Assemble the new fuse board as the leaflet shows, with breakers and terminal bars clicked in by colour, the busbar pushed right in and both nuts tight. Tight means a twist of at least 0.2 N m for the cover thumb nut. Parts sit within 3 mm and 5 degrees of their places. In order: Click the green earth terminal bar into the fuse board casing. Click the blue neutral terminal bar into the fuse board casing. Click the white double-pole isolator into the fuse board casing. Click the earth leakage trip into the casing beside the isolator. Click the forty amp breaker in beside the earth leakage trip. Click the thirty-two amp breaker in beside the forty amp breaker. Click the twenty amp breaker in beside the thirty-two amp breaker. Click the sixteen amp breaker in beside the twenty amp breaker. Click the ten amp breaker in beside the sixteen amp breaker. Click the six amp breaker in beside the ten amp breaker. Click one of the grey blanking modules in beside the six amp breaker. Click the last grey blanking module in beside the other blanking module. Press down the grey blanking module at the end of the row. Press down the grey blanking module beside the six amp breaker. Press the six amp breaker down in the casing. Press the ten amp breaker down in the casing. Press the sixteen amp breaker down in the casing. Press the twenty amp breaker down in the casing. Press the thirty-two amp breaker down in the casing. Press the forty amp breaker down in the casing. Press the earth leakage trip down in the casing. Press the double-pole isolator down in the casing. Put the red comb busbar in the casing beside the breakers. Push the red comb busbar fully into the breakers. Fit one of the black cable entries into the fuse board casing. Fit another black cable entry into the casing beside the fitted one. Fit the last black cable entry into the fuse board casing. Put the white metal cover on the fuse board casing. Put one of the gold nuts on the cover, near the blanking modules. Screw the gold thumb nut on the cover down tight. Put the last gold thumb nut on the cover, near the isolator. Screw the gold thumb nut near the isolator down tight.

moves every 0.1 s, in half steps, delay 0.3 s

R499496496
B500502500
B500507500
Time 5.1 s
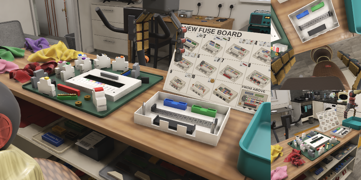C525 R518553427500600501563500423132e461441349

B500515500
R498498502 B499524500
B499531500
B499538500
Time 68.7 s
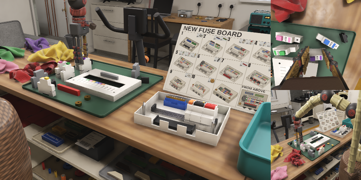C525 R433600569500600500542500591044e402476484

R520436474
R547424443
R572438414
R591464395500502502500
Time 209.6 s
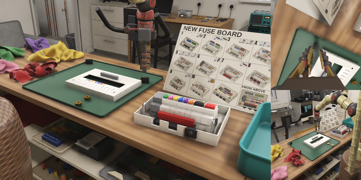C525 R512598530500600500487500401021e441483466

hold
hold
R500510498500502500500
R502532498
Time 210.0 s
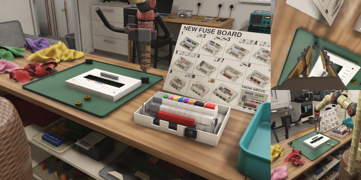C525 R512598530500600500487500401028e441483466

R503548497
R503546497500502500500
R500528498500502500472
R498510498
R498498498
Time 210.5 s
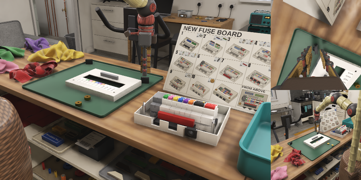C525 R513605530500600500486500401028e443487468

hold
hold
hold
hold
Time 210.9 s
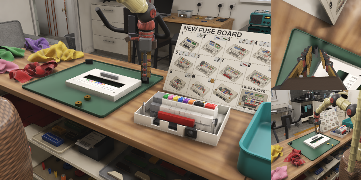C525 R513608530500600500485500401021e443488468

hold
hold
hold
R499482494500498500500
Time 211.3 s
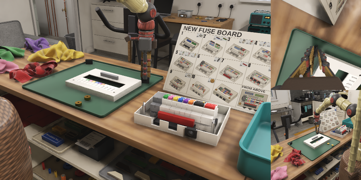C525 R513608530500600500485500401012e443488468

R500452490500494500500
R506418473502480500500
R511400443502458502500
R514410411503436505500
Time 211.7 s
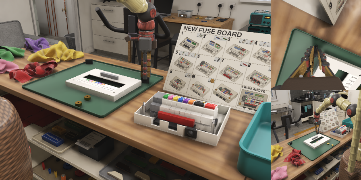C525 R513607530500600500486500401011e442486467

R521436388503418505500
R524464374503406503500
R525478370503402503500
R523482370503400503500
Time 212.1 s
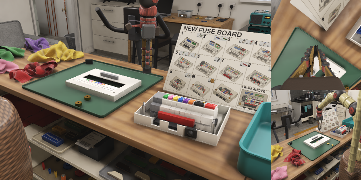C525 R515589517499600502520502402011e440474456

R523482370504400501500
R523482370504400501500
R523482370506402501500
R522484372506402499500
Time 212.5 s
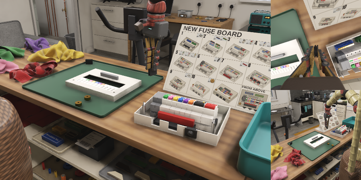C525 R520585492496600503577505437011e440468442

R522484372508402500500
R520482371506402499500
R522482372509402498500
R522494374509402498500
